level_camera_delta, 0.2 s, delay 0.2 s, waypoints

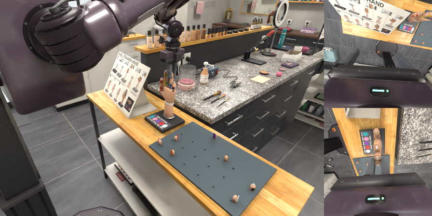R 49 331 876, 0 100 1, 77 -1 64, 16. L -246 159 984, 0 100 0, 71 0 -71, 110. Base. Camera 1437, 0 51 86, 100 -1 0

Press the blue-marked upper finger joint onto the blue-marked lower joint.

R501501499499500500512 L501500500500500500500 B500500500
